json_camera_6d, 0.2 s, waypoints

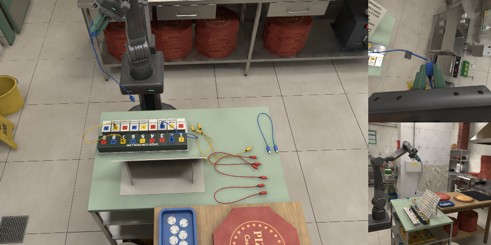R -331 -347 1252, -58 77 26, -59 -18 -79, 14. Base. Camera 1536, -1 -58 -81
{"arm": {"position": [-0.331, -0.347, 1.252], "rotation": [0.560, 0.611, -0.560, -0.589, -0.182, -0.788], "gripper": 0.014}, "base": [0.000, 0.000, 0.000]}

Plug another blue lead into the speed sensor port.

{"arm": {"position": [-0.330, -0.347, 1.252], "rotation": [0.560, 0.611, -0.559, -0.588, -0.183, -0.788], "gripper": 0.000}, "base": [0.000, 0.000, 0.000]}
